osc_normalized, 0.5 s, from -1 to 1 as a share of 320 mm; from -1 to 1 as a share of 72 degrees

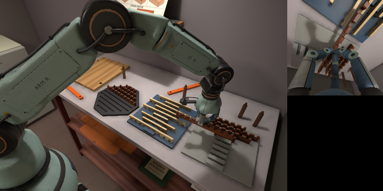R 499 -372 937, 11 0 -99, 99 4 11, 3, tips 0 -13 146, 5 4 146, -7 4 145. Camera -14 -470 1455, 61 48 -63, 60 -80 -3

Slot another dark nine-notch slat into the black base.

[-0.037, 0.438, -0.005, 0.004, 0.025, -0.039, 1.00, 0.000, 0.000, 0.000, 0.000, 0.000, 0.000, 0.000, 0.000, 0.000]
